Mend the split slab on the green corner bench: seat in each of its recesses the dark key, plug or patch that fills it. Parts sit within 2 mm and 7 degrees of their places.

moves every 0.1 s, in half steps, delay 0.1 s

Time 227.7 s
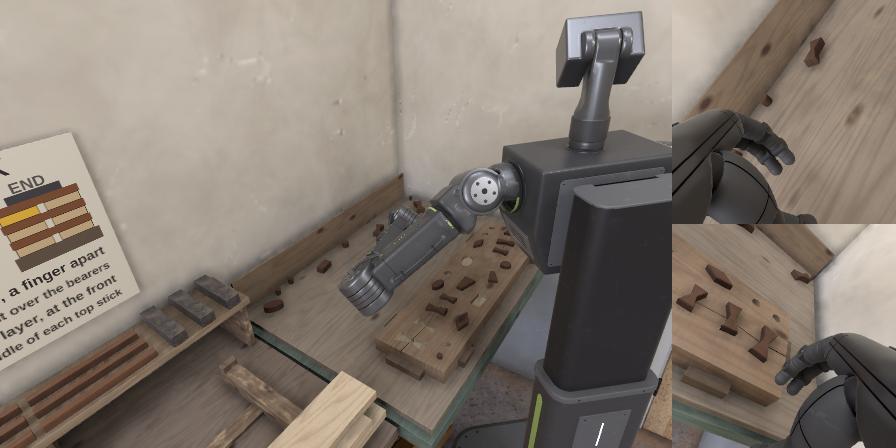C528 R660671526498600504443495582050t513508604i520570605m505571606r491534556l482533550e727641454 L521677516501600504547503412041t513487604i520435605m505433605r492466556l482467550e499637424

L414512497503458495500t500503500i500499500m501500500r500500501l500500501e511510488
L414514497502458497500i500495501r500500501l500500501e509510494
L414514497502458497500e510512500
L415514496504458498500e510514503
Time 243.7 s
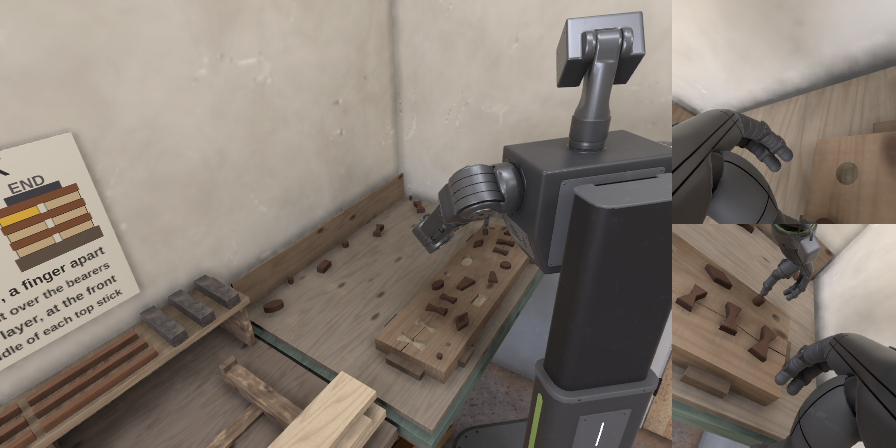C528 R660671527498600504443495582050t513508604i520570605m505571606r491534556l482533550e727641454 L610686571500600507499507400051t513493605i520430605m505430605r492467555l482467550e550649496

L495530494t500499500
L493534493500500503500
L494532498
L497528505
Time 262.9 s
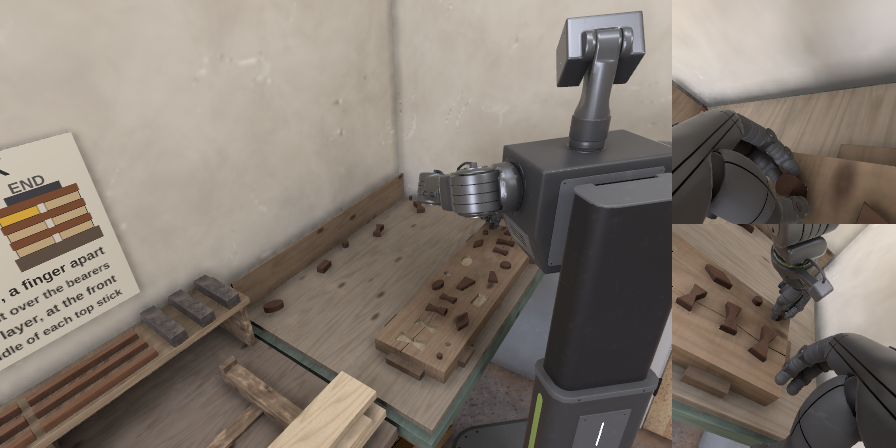C528 R660671527498600504443495582050t513508604i520570605m505571606r491534556l482533550e727641454 L620691570507599509514508401016t512474604i520446605m504445605r492464547l481465542e554623514

L495464507t500512500i500488500m500489500r500500503
L490470535499500509500t500516500i500485501m501486500r500501504l501502504e515472510
L483484559497498515500r500503504l501502505
L485494556497498515500r500502505l500501504
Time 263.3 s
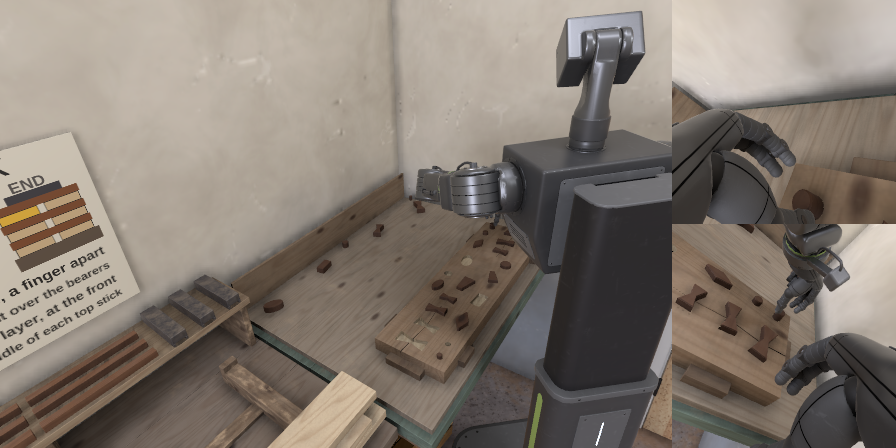C528 R660671527498600504443495582050t513508604i520570605m505571606r491534556l482533550e727641454 L619686572506599509514508401036t512484605i520436605m504435605r492464549l481465544e554621515

Lt501503500r500500503l500500501
Lr500499503l500500501
Lr500500502l500500501
hold
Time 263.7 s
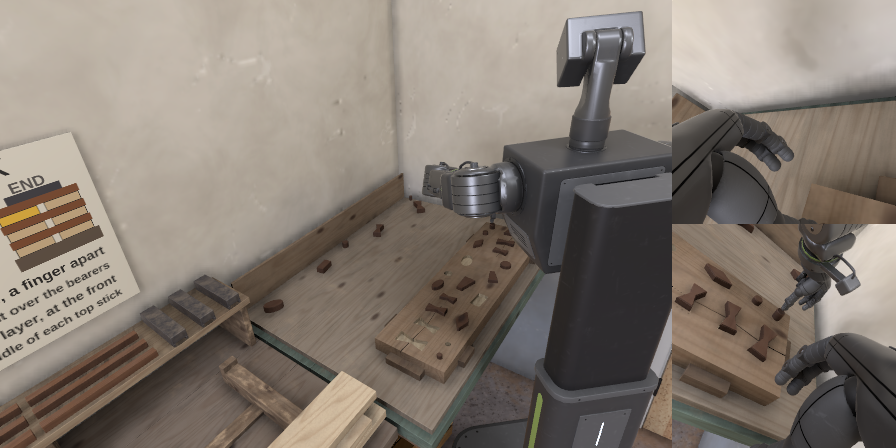C528 R660671527498600504443495582050t513508604i520570605m505571606r491534556l482533550e727641454 L618686579499600507515507401050t513492605i520430606m505429605r492466554l482466547e559619516

L498498499l501501502
Ll501501502
Ll500500501
L500500497
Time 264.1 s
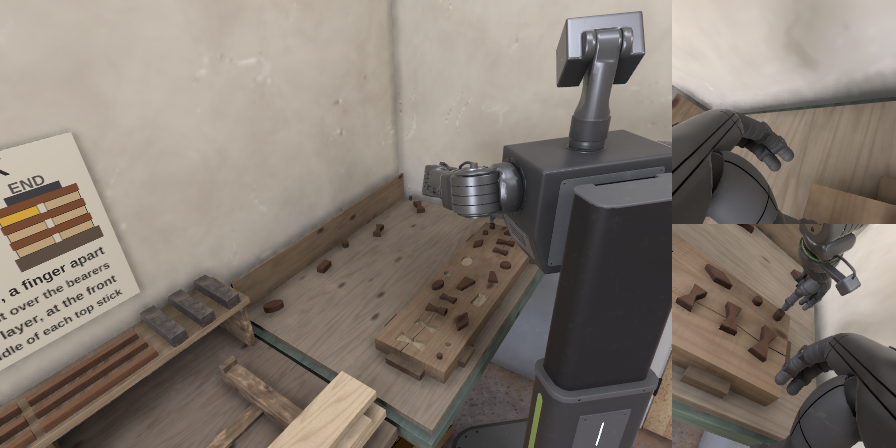C528 R660671527498600504443495582050t513508604i520570605m505571606r491534556l482533550e727641454 L618686579499600507515507401050t513492605i520430606m505429605r492466555l482467550e559619516

L500504500
L500512500499500502500
L497520500
L498524499
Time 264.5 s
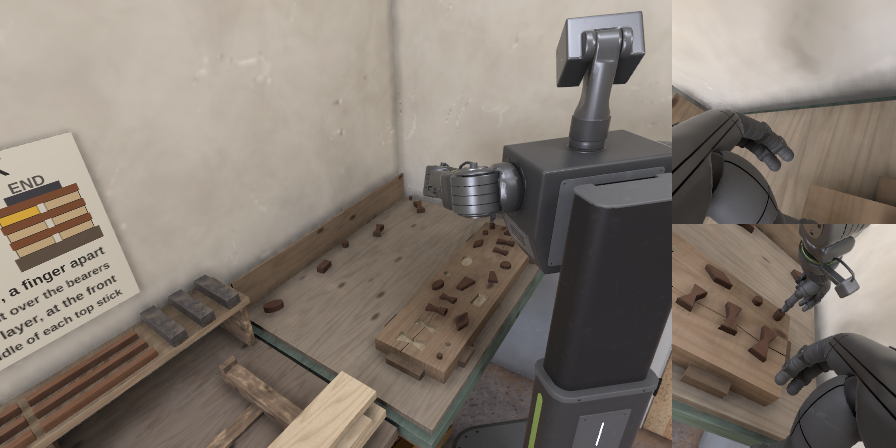C528 R660671527498600504443495582050t513508604i520570605m505571606r491534556l482533550e727641454 L618687580499600507515507401050t513492605i520430606m505429605r492466555l482467550e560619516

L496530499
L496528499t499503500
hold
L496526499t499505501
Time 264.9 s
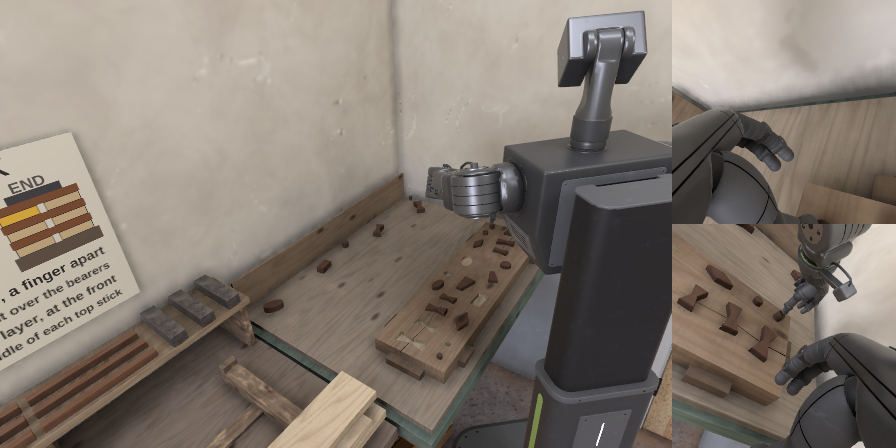C528 R660671526498600504443495582050t513508604i520570605m505571606r491534556l482533550e727641454 L618688580499600506515506401046t513488604i520430606m505429605r492466555l482467550e561620515

Lt498506501
Lt498507501
hold
L494522498t499508501
L494504498t499509501
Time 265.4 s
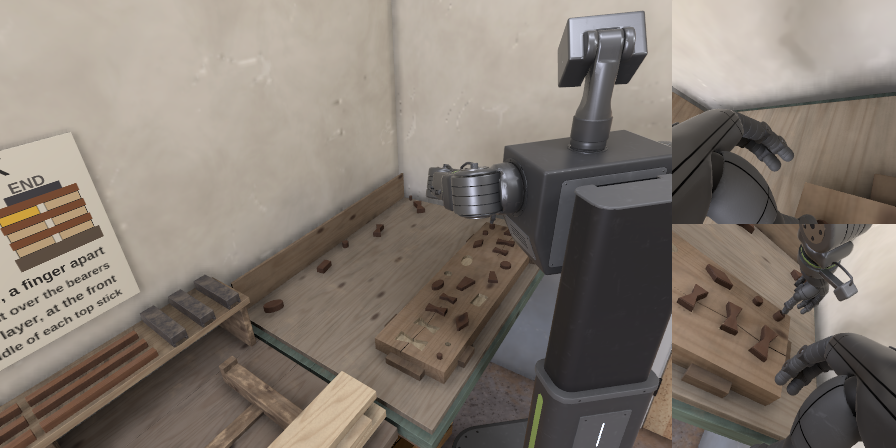C528 R660671526498600504443495582050t513508604i520570605m505571606r491534556l482533550e727641454 L618688580499600505515505401047t513489604i520430606m505429605r492466555l482467550e561620515

L494486498504500501500
L495482497t498510501
L497484493t497509500
Lt499500500
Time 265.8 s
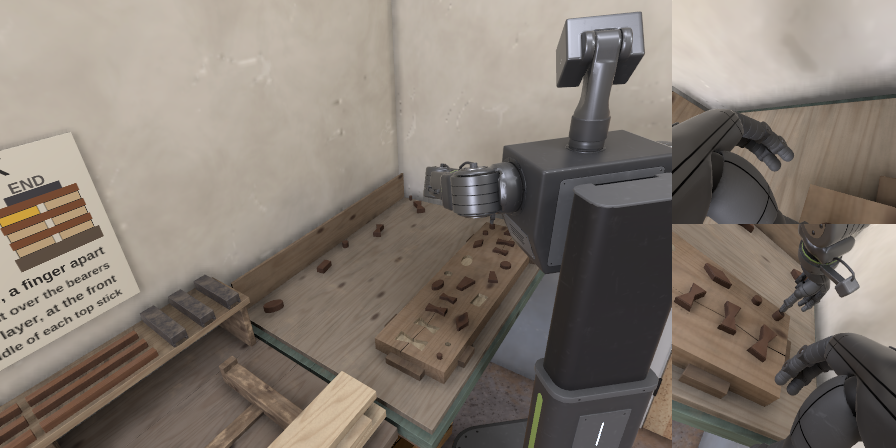C528 R660671527497600504443496582050t513508604i520570605m505571606r491534556l482533550e727641455 L617687580499600506515506401055t512497605i520430606m505429605r492466555l482467550e560620516

Lt501495500
L498498496
Lt501496500
hold
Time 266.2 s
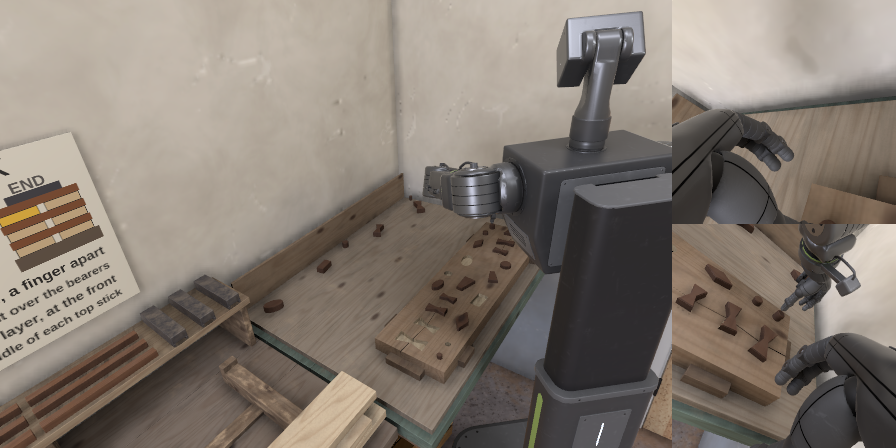C528 R660671526498600504443495582050t513508604i520570605m505571606r491534556l482533550e727641454 L618686579499600507514507401051t512493605i520430606m505429605r492466555l482467550e559619516

hold
L498502496
L497508498
L497516498
L495522497e508506499
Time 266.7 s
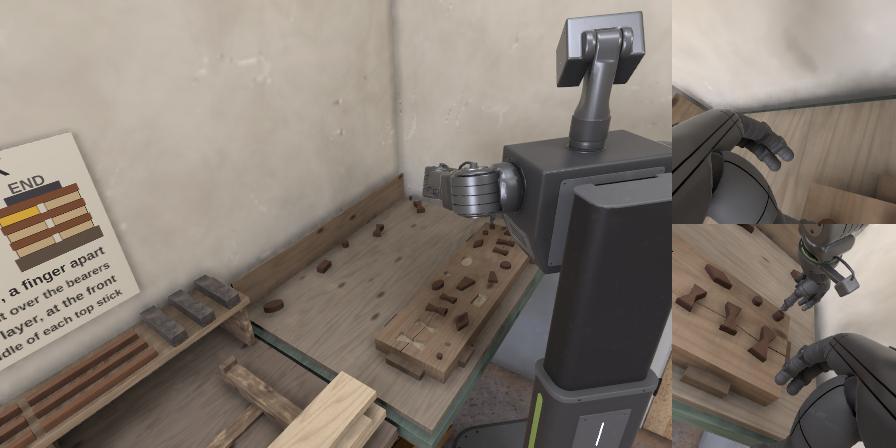C528 R660671527498600504443495582050t513508604i520570605m505571606r491534556l482533550e727641454 L618686579499600507515507401050t512493605i520430606m505429605r492466555l482467550e559620516

L496526495
L495532494
L496530499
L497526505t501497500
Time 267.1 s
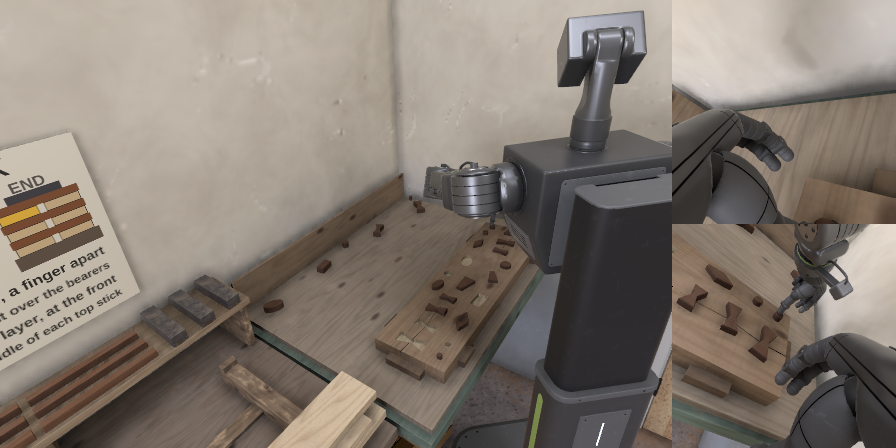C528 R660671526498600504443495582050t513508604i520570605m505571606r491534556l482533550e727641454 L617688579499600506515506401052t512494604i520430606m505429605r492466555l482467550e560620515

L497526510
L497524510
L495524507t502494501
L494524501
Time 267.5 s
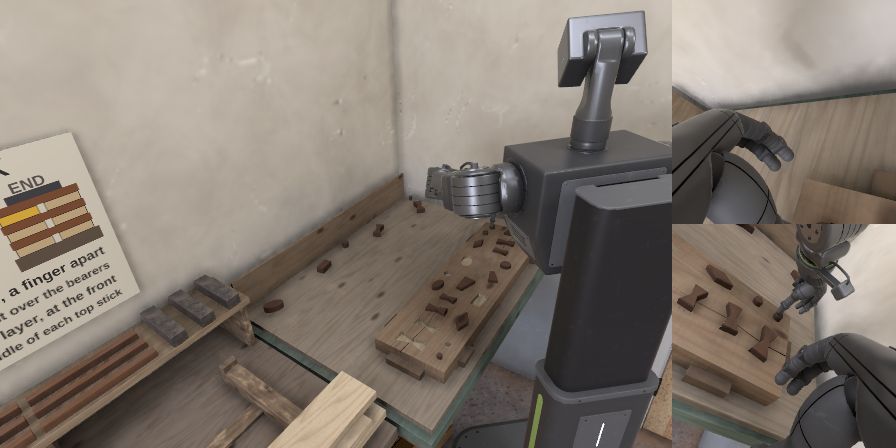C528 R660671526498600504443495582050t513508604i520570605m505571606r491534556l482533550e727641454 L618689580500600505514505401055t511497604i520430606m505429605r492466555l482467550e561620515

Lt503491501
Lt503490501
Lt504489501
Lt504488501
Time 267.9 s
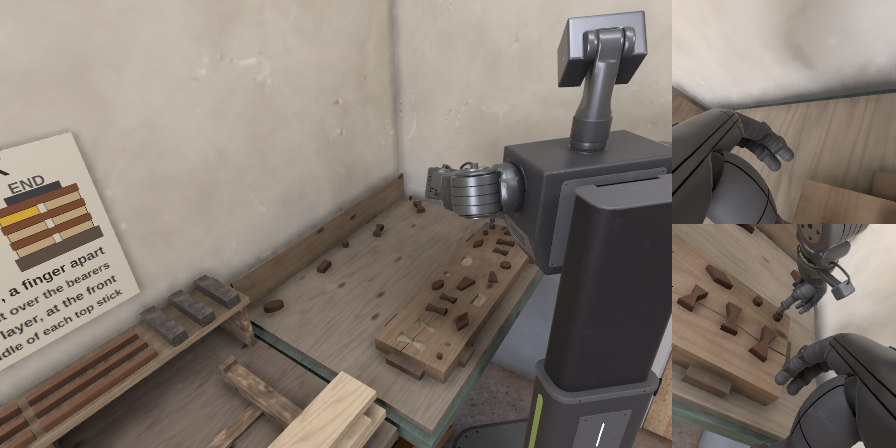C528 R660671526498600504443495582050t513508604i520570605m505571606r491534556l482533550e727641454 L617689580500600504514504401055t511497604i520430606m505429605r492466555l482467550e561620515

Lt504487501
Lt504487501
L496512502t504486500
L496492502t505486500
L496482502t505485500
L500482500
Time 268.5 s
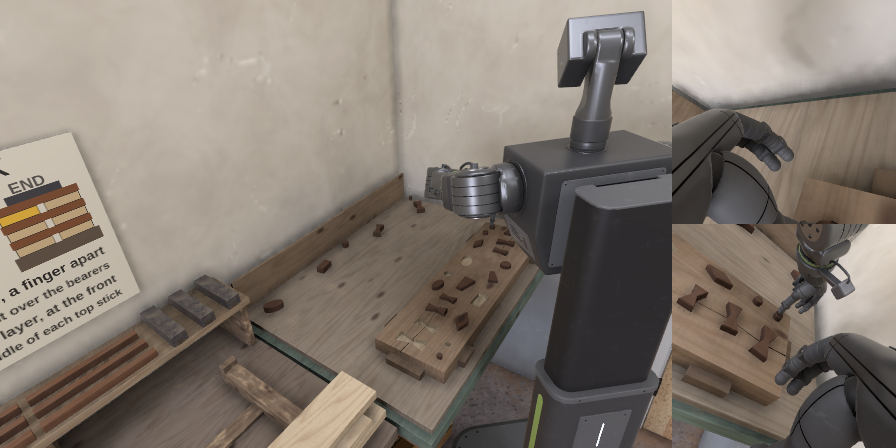C528 R660671526498600504443495582050t513508604i520570605m505571606r491534556l482533550e727641454 L617688580499600505514505401047t514489605i520430606m505429605r492466555l482467550e560620515

Lt499501500
L501492491t497508500
Lt497510500
L500498497t498507500
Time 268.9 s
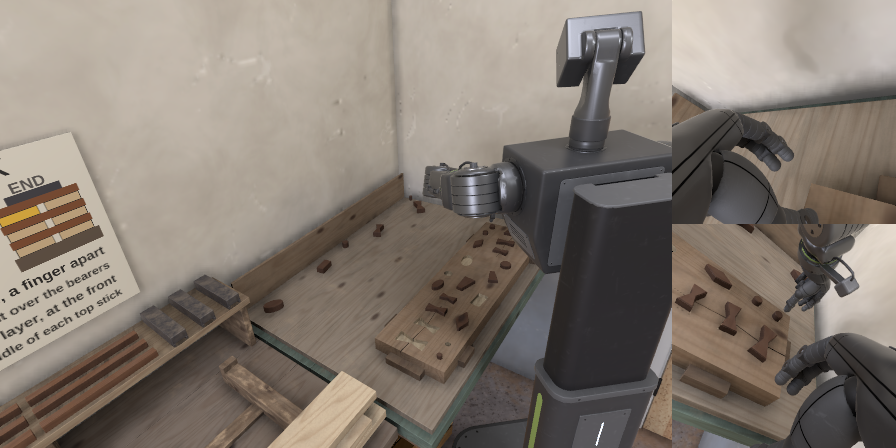C528 R660671526498600504443495582050t513508604i520570605m505571606r491534556l482533550e727641454 L618686580499600507514507401045t514487605i520430606m505429605r492466555l482467550e559619516

hold
hold
L498504499
L498508499
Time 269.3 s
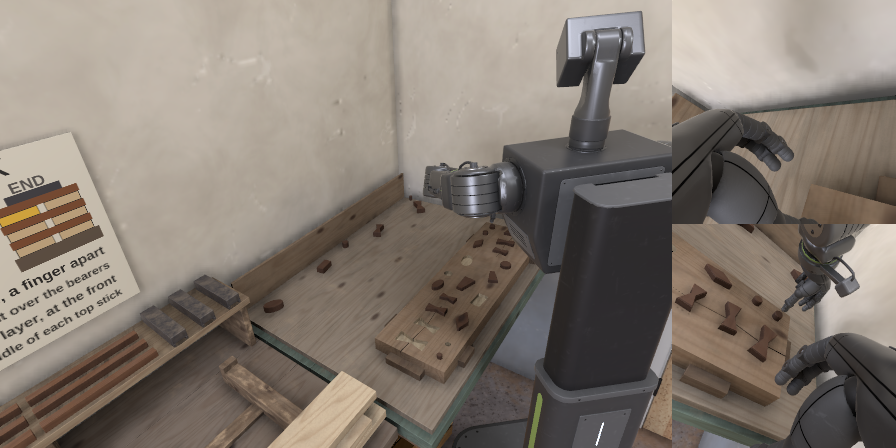C528 R660671527498600504443495582050t513508604i520570605m505571606r491534556l482533550e727641454 L618686580499600507515507401050t513492605i520430606m505429605r492466555l482467550e559619516

L497516498
L496522499
L494526501
L494528501
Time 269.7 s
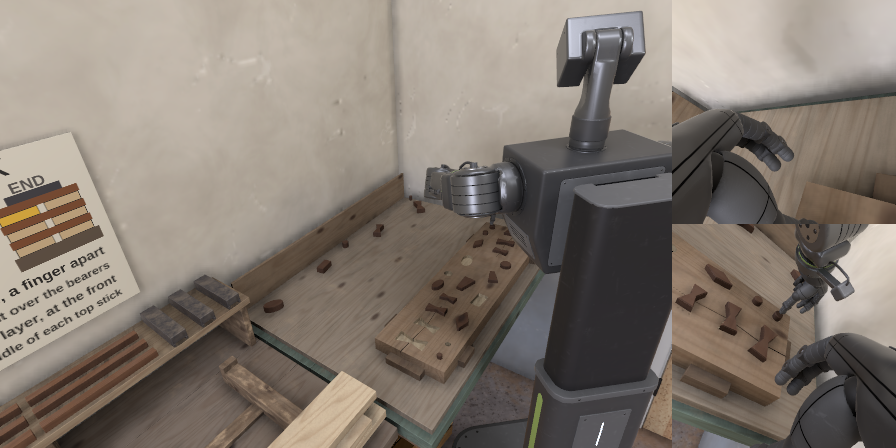C528 R660671526498600504443495582050t513508604i520570605m505571606r491534556l482533550e727641454 L618688580499600507514507401050t513492604i520430606m505429605r492466555l482467550e560621515

L495530497
L496528495
L495524489
L497524488t499503501
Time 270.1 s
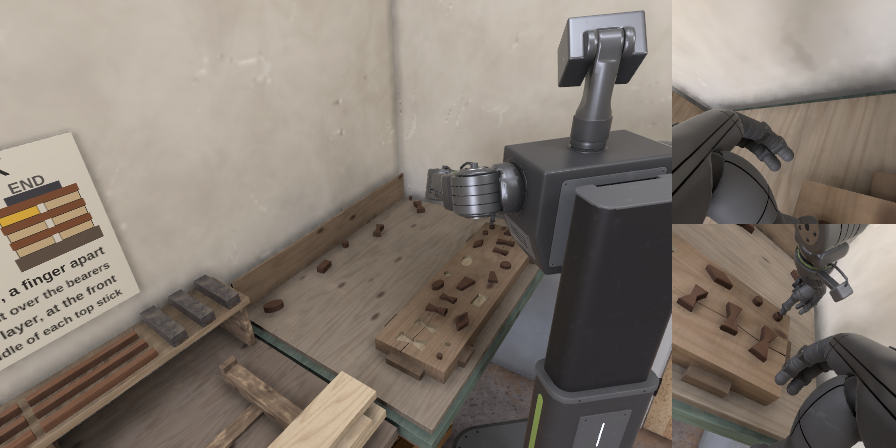C528 R660671526498600504443495582050t513508604i520570605m505571606r491534556l482533550e727641455 L618689580500600506514506401047t513489604i520430606m505429605r492466555l482467550e561621515

Lt498505501
L497522498t498507501
Lt498510501
Lt498511501
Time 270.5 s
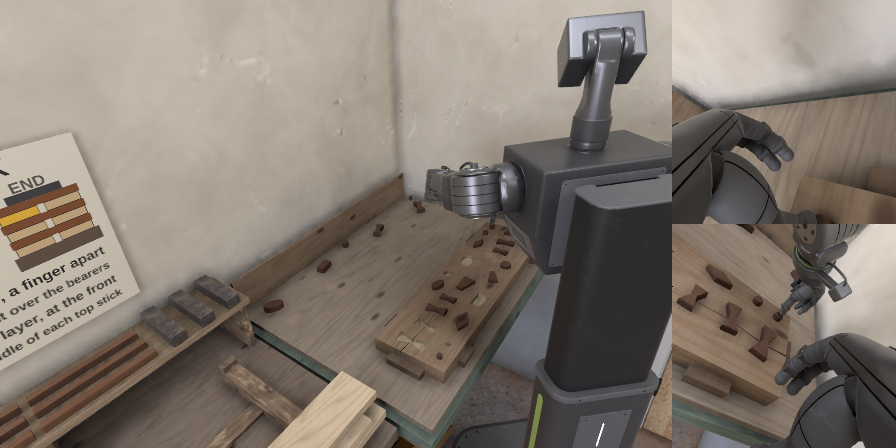C528 R660671526498600504443495582050t513508604i520570605m505571606r491534556l482533550e727641454 L618689579500600506515505401044t513486604i520430606m505429605r492466555l482467550e560621515

Lt498512501
Lt498512501
Lt498512500
L495524497t498511500
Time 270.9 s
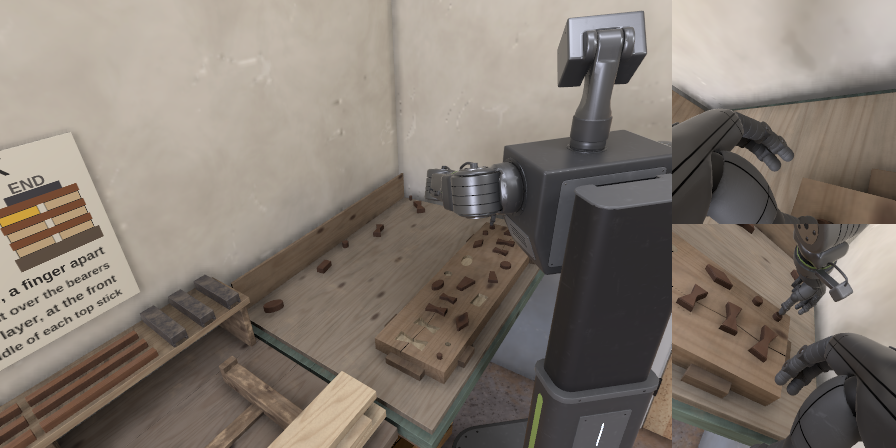C528 R660671526498600504443495582050t513508604i520570605m505571606r491534556l482533550e727641455 L618689579500600505515505401048t513490604i520430606m505429605r492466555l482467550e560621515

L476524495t499498500i500504499m500505500e488504499
L444522497502500504500t500496500e460498498
L405522496501500508500i500505500m500505500e432498496
L372522500502500511500t495496500i500505500m500505500e411496490
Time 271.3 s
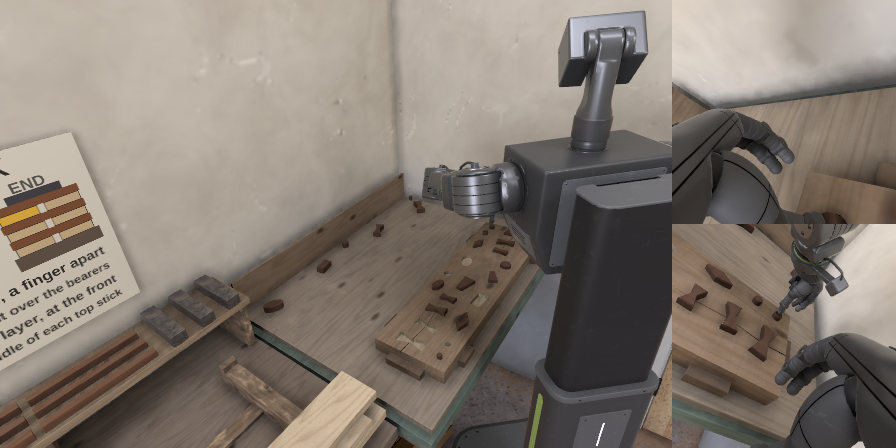C528 R661671526497600504443495582050t513508604i520570605m505571606r491534556l482533550e727641454 L614689579500600505514505401043t520489604i520433605m505433605r492466555l482467550e558621515

L358516502502500511500t495496500e403490487
L356500498499500512500t499487498i499506499m500506498r500500499e403480485
L360496496497498510500t499499500i500501500m500501500r499500500e409480479
L361496494497498510500t500490499i499505500m500505499l501500500e414478476
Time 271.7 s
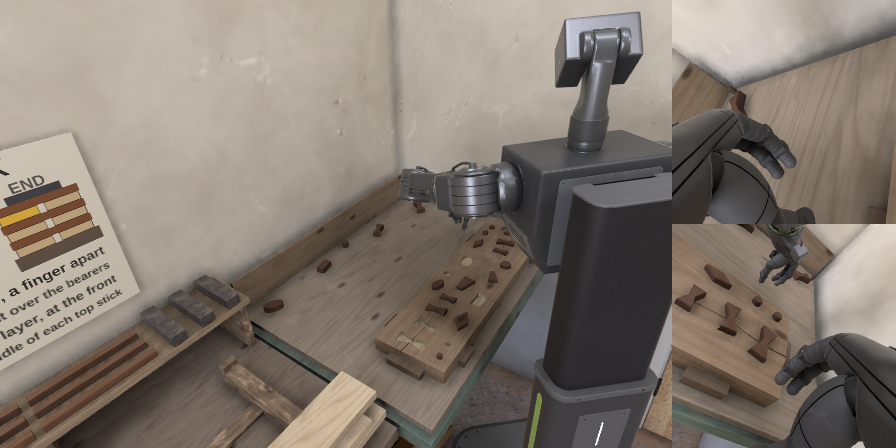C528 R660671527498600504443496582050t513508604i520570605m505571606r491534556l482533550e727641455 L590692579493600505514505401029t513481604i520439605m505439604r492466555l482467550e542619513

L361498499497498510500t499504501i500498501m500498501r500500501e419478472
L360500500496498509500e425480471
L360500500496498509500e430480470
L359498498496498509500
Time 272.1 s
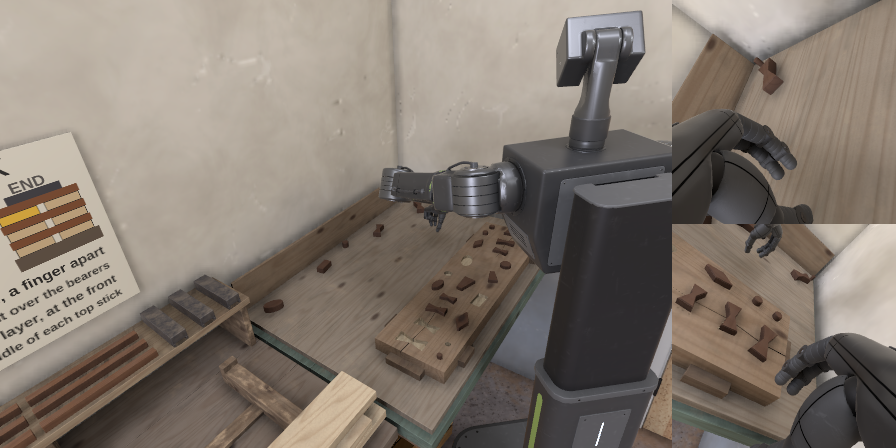C528 R660671527497600504443495582050t513508604i520570605m505571606r491534556l482533550e727641454 L567692579487599503515504401031t512482604i520438606m505438605r492466556l482467550e528615509

L360498496497498510500
L362498497497500510500
L362500497497500510500e453484469
L361500499496500509500
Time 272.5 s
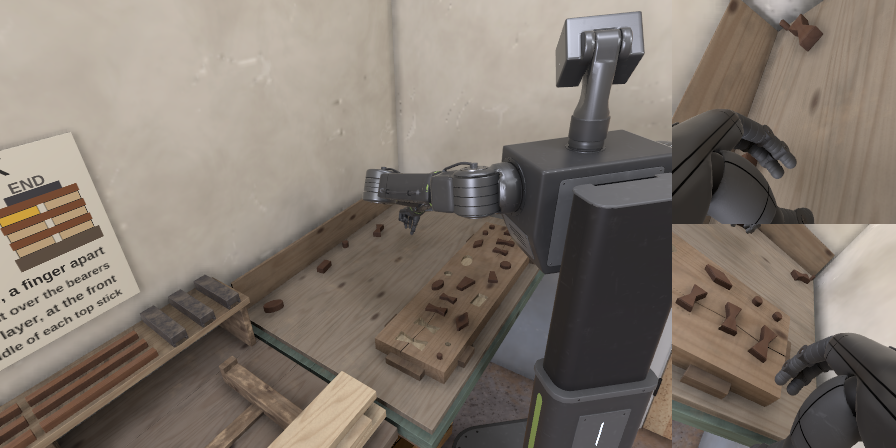C528 R660671527498600504443495582050t513508604i520570605m505571606r491534556l482533550e728641454 L543692579482598501515504401033t512483604i520438606m505437605r492466556l482467550e516613503

L361500499496498509500
L361498499496498509500
L362498497497498510500
L362500497496498512500e483494486
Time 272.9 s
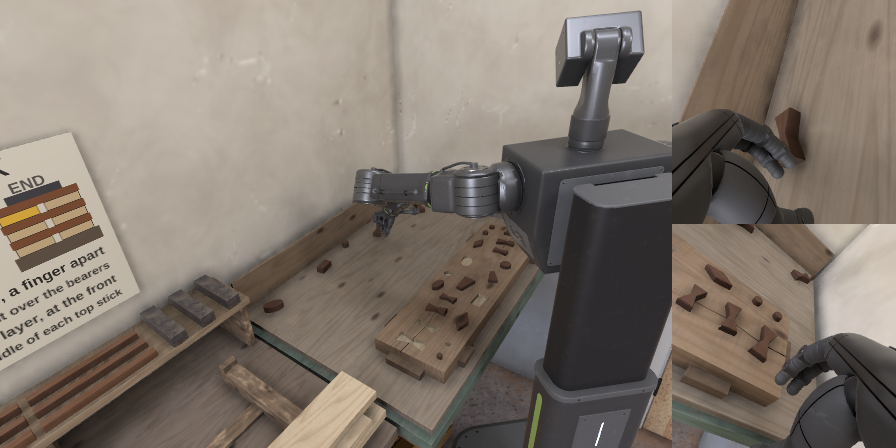C528 R660671527498600504443495582050t513508604i520570605m505571606r491534556l482533550e727641454 L522692579477597498516502401033t512483604i520438606m505437605r492466556l482467550e509610498

L364502498496498512500
L365502500497498510500
L378504499499500509500
L399506497497500508500
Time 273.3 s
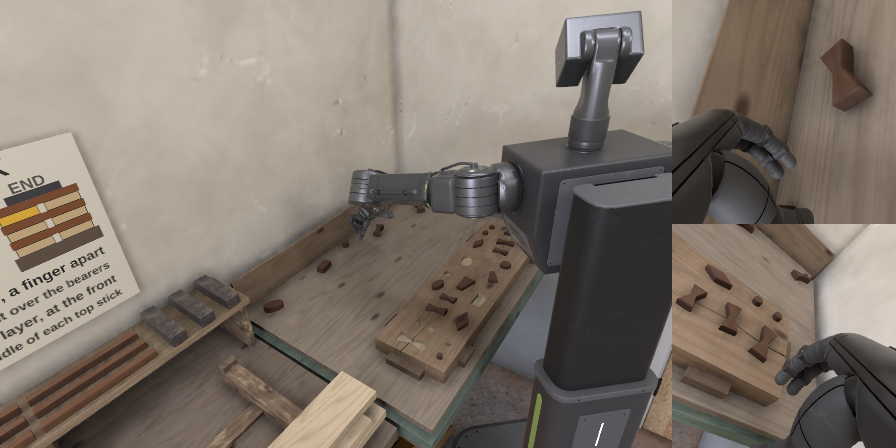C528 R660671527498600504443495582050t513508604i520570605m505571606r491534556l482533550e727641454 L496693580471596496517501401033t512483604i520438606m505437605r492466556l482467550e507610495

L431506497498500506500
hold
L488502499
hold
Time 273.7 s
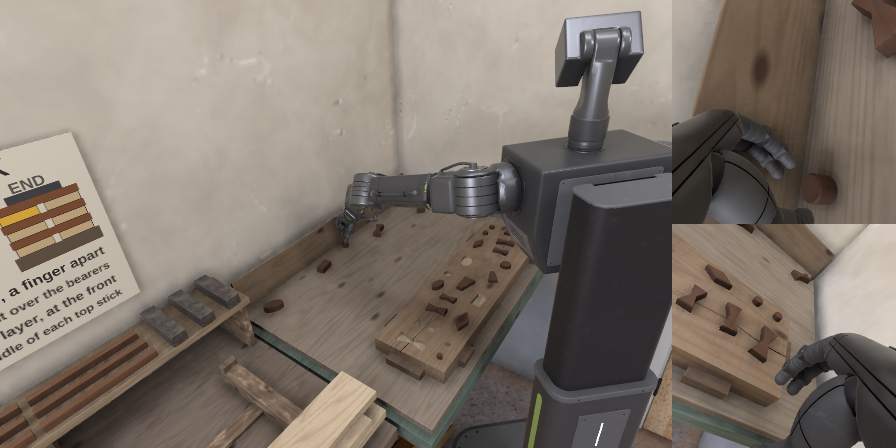C528 R660671527498600504443495582050t513508604i520570605m505571606r491534556l482533550e727641454 L484694579468595495516500401033t512483604i520438606m505438605r492466556l482467550e507612495

hold
hold
Lm500499501
Le500514497
Le497524488
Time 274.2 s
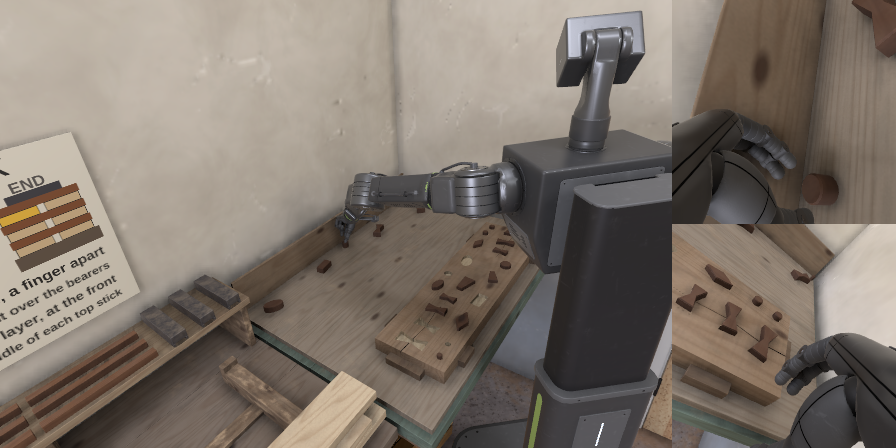C528 R660671526498600504443495582050t513508604i520570605m505571606r491534556l482533550e727641454 L484694580467594495516500401033t512483604i520438606m506438605r492466556l482467550e508612495

Le497536480
Lm499499500e498542479
Le502544480
Le504546481
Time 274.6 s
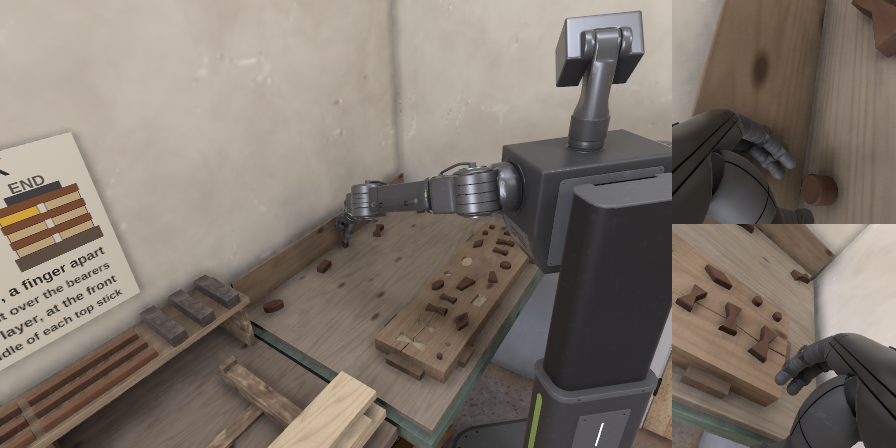C528 R660671527498600504443495582050t513508604i520570605m505571606r491534556l482533550e727641454 L484694580468594495516500401033t512483604i520438606m506438606r492466556l482467550e507617493

Le507546483
Lm500499499e512546484
Le517546487
Le520546490
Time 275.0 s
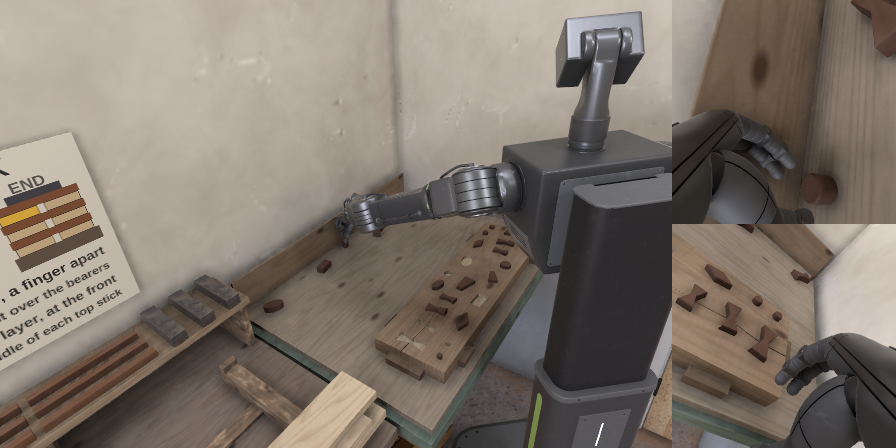C528 R660671527498600504443495582050t513508604i520570605m505571606r491534556l482533550e727641454 L484694579468594495516500401033t512483604i520438606m505438605r492466556l482467550e507625489

Le526546491
L500498500m499498500e529546494
Le534546497
Le537544500
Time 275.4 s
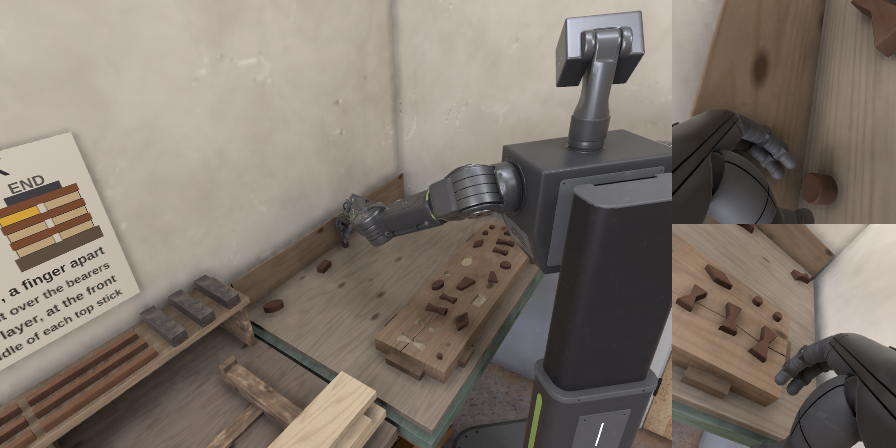C528 R660671527498600504443495582050t513508604i520570605m505571606r491534556l482533550e727641454 L484694579468595495516500401033t512483604i520438606m505438605r492466556l482467550e511633487

Lm499497501e540542502
L498498499e541536505
Le530524507
L498498499m500498500
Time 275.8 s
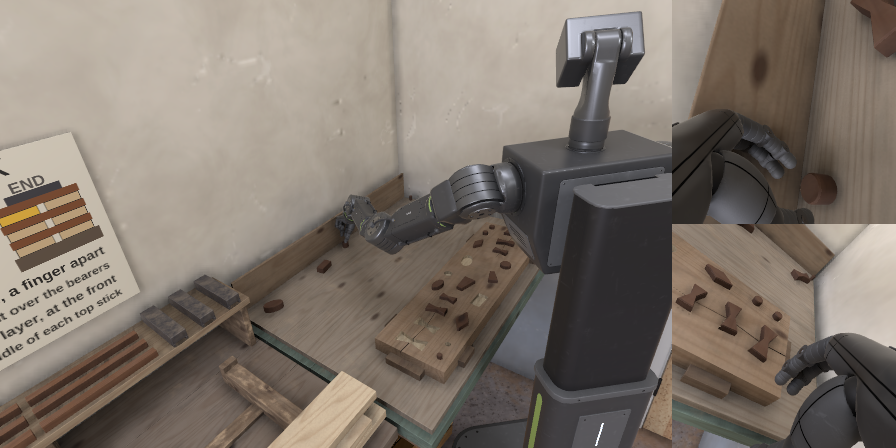C528 R660671527498600504443495582050t513508604i520570605m505571606r491534556l482533550e727641454 L485694579468595495516500401034t512483604i520438606m505437605r492466556l482467550e517640487

Lm500499500
hold
hold
L500516500501498498500m499500500
L502532501
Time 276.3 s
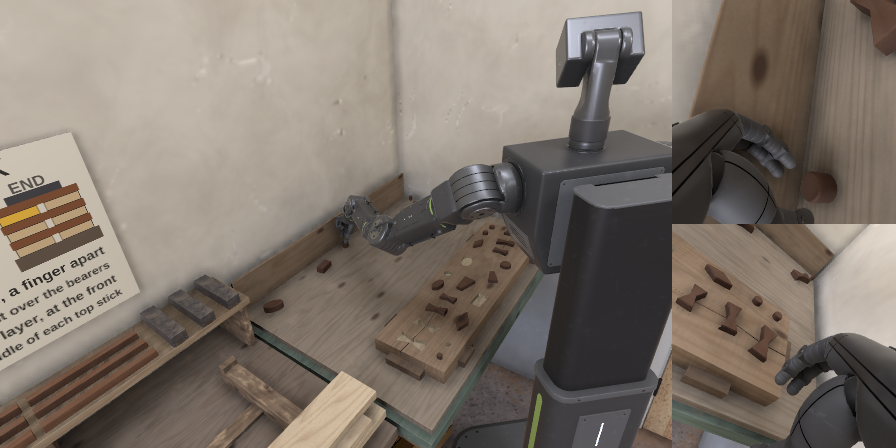C528 R660671527498600504443495582050t513508604i520570605m505571606r491534556l482533550e727641454 L484694579467594495516500401034t512483604i520438606m506436605r492466556l482467550e519642487

L502534501m499501500
L500524500
L500512500
hold
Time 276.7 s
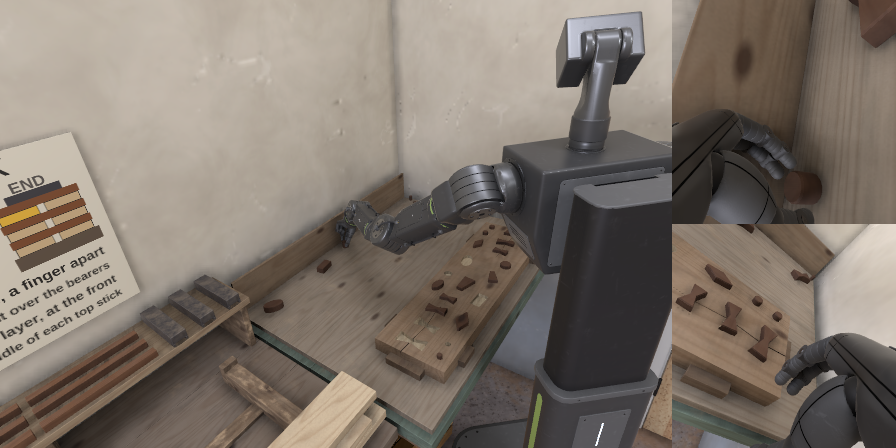C528 R660671527498600504443495582050t513508604i520570605m505571606r491534556l482533550e727641454 L485699579468595495517500401033t512483604i520438606m505438605r492466556l482467550e520642488

Lm500499500
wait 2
L498500499t500495500i500506500m500505500
hold
Li500506500m500505500
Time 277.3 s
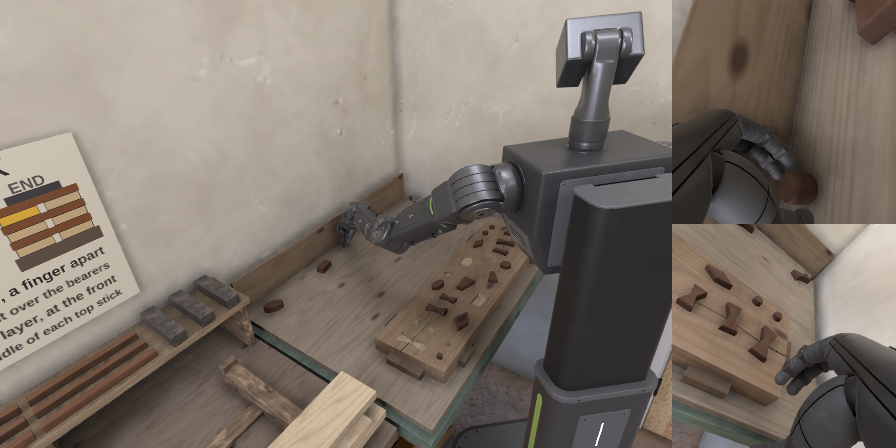C528 R660671527498600504443495582050t513508604i520570605m505571606r491534556l482533550e727641454 L484700579468595495517501401032t512483604i520438606m505439605r492466556l482467550e521642488

L501500498t500496500i500506500m500505500
Lt500496500i500506500m500505500
Lt500499500i500502500m500505500
Li500503500m500501500
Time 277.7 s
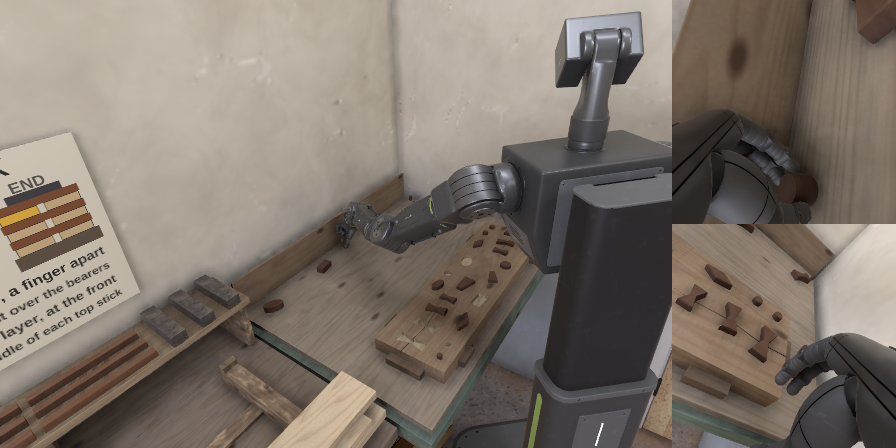C528 R660671527498600504443495582050t513508604i520570605m505571606r491534556l482533550e727641454 L484700580468595495517500401021t512478605i520445606m505445606r492466556l482467550e521642489

Lt501494499i499504499m500502499r500500499
Lt502488497i499506498m500503498r500500497l500500498
Lt502486496i499507497m500505497
hold
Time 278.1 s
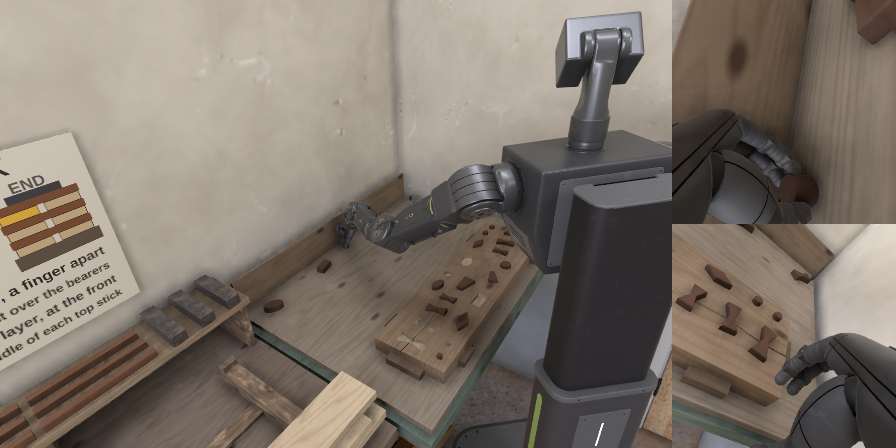C528 R660671527498600504443496582050t513508604i520570605m505571606r491534556l482533550e727641454 L484700580468595495517500401019t512478604i520446606m505446605r492466554l482467549e521642489

Li499508498m500506498r500500498l501500498
L502498497r500500498
Lr500500498l501500498
hold
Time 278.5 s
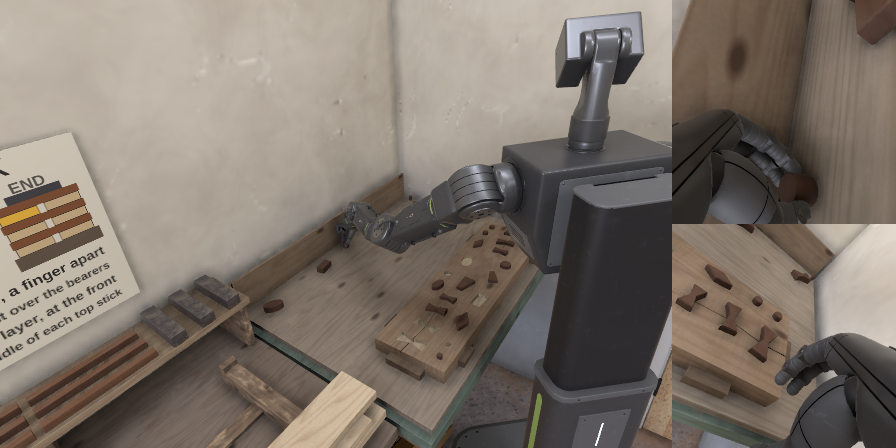C528 R660671527498600504443495582050t513508604i520570605m505571606r491534556l482533550e727641454 L484700580468595495517500401018t512477604i520446606m505446605r492466552l483467547e521642489

Lr500500498l500500498
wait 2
L506466492500502500500r500499498l500499498
L517438483501508498500
L540422462501516498500
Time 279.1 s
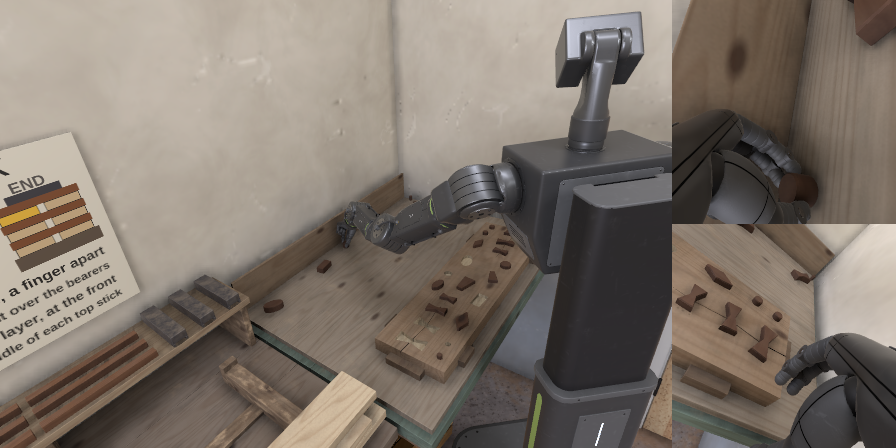C528 R660671527498600504443496582050t513508604i520570605m505571606r491534556l482533550e727641454 L485699579468595495517500401018t512478604i520447606m505447605r492466549l482466544e520642488

L565428440501526498500
L585446423500532500500m500505498r499499499l500499500
L596464414500536500500
L603482411498538499500
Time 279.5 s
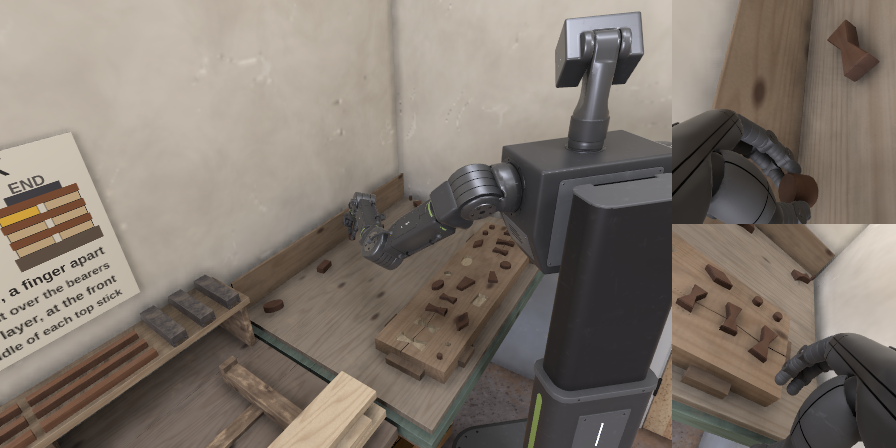C528 R660671527498600504443496582050t513508604i520570605m505571606r491534556l482533550e728641454 L492688573468595499507501400018t512478604i520447606m505447605r492466548l482466543e513646474

L604492410500538497500
L604496410498538496500
L604498410500538497500
L604500410500538497500
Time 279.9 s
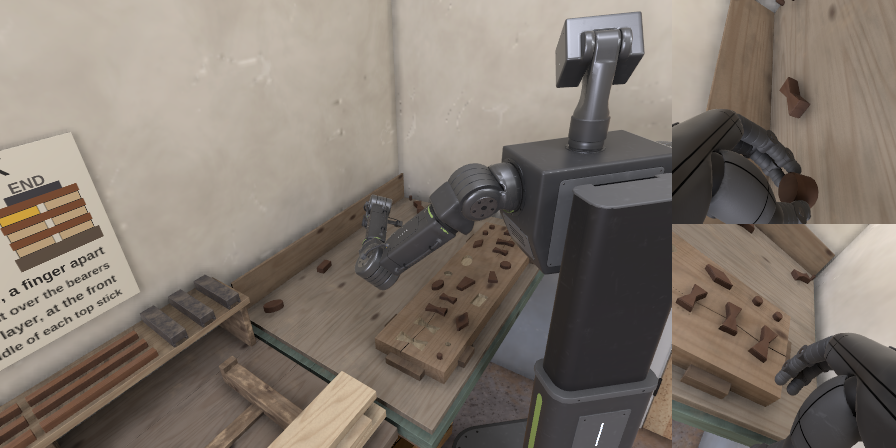C528 R660671527498600504443496582050t513508604i520570605m505571606r491534556l482533550e727641454 L510685557468595507483501401018t512478604i520447606m505447605r491465547l482465543e508648458

L603500411500538497500
L601500410498536496500
L602500408498536496500
L602500408500538497500
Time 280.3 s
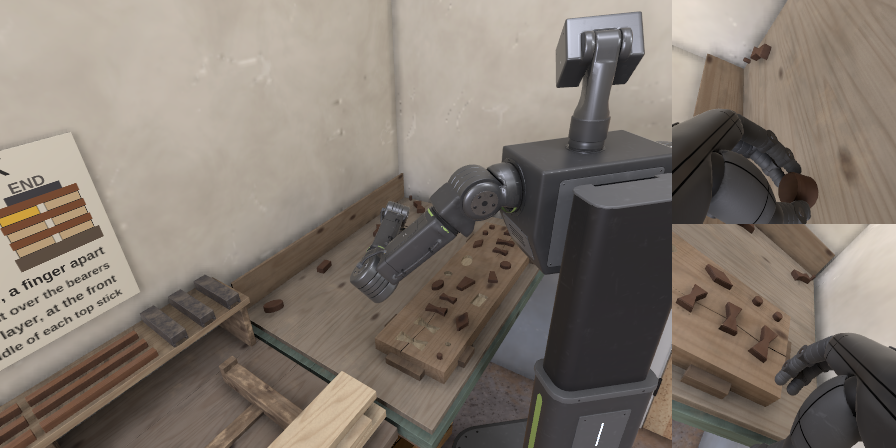C528 R660671527498600504443496582050t513508604i520570605m505571606r491534556l482533550e727641454 L528685542471595513462502407018t512478604i520447606m505447605r491465547l482465543e505647446

L604500410500538497500
L603500411498538499500
L603502411498538499500
L599504413500538497500
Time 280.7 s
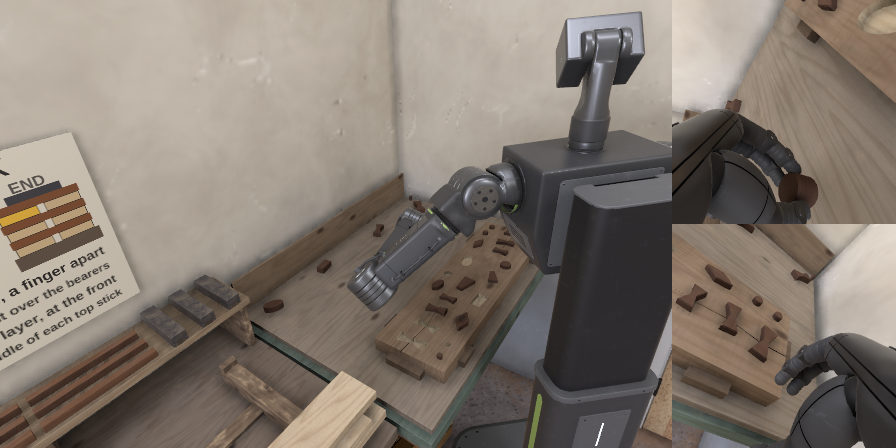C528 R660671526498600504443495582050t513508604i520570605m505571606r491534556l482533550e727641455 L545685528475595519443502418018t512478604i520447606m505447605r491465547l482465543e503645437

L595506415500536497500
L581510428500530497500
L562512444498522499500
L539510466498514499500
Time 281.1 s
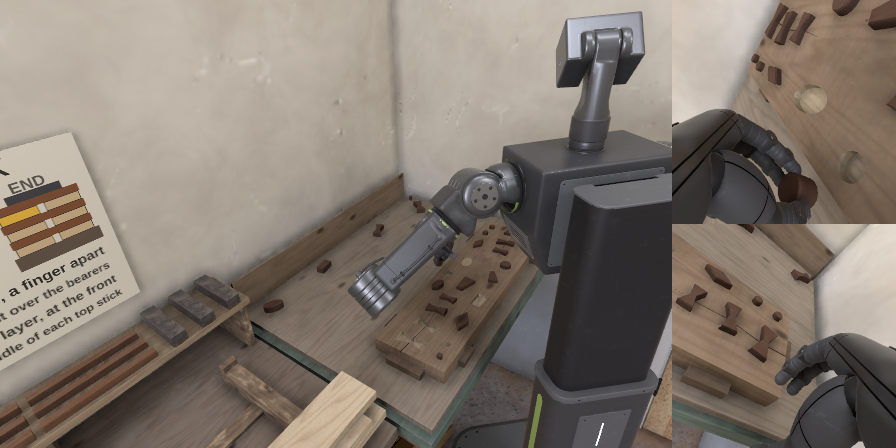C528 R660671527498600504443496582050t513508604i520570605m505571606r491534556l482533550e727641455 L561685514480595523428502431018t512478604i520447606m505447605r491465547l482465543e504645432

hold
hold
L500500497
hold
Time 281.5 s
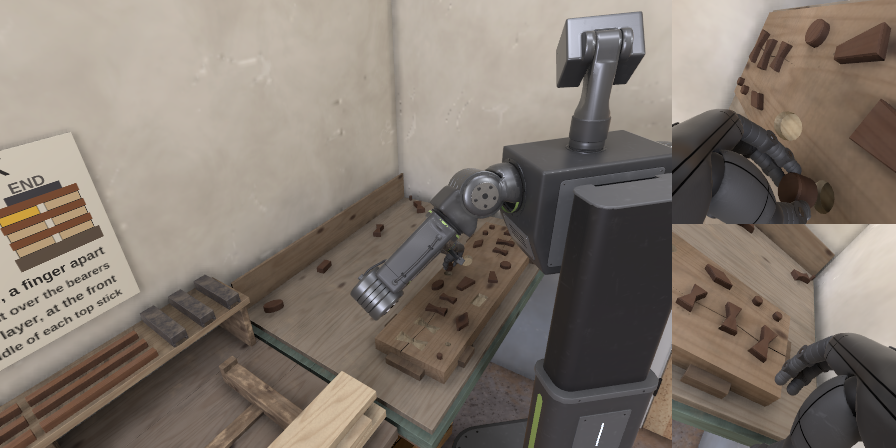C528 R660671527498600504443495582050t513508604i520570605m505571606r491534556l482533550e727641455 L566687510482595524424502435018t512478604i520447606m505447605r491465547l482465543e505646431

L500500497
L500500497496500495500
L497502498491500489500
L494504498486500485500
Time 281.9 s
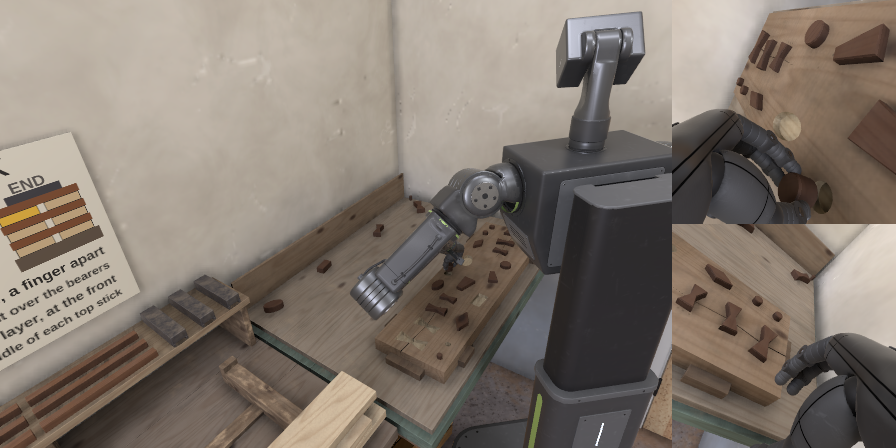C528 R660671527498600504443495582050t513508604i520570605m505571606r491534556l482533550e727641455 L566687510483596523424502435018t512478604i520447606m505447605r491465547l482465543e505646431

L492506497484500481500
L493508495484500484500
L496510495
L498510496
